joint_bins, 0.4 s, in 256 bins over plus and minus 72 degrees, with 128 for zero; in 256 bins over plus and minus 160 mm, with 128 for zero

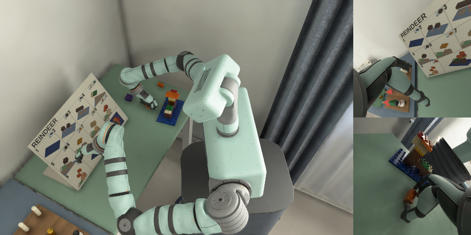R joints 18 66 -23 80 139 -129 -93, 323 -462 5, -1 0 -100, -81 58 1, 28, tips 13 11 91, 13 67 91, 5 36 62. L joints 75 14 -48 95 77 -133 118, 518 -56 229, 0 0 -100, -100 0 0, 81, tips 13 10 103, 18 -89 104, 3 -89 105. Torso joints 220. Base. Camera 237 546 1303, -3 -58 -81, -100 6 0

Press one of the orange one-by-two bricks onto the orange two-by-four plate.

128 128 128 128 128 128 128 66 129 132 128 129 124 128 128 128 128 128 128 128 128 128 128 128 255 128 128 128 128 128 128 128 128 128 128 128 128 128
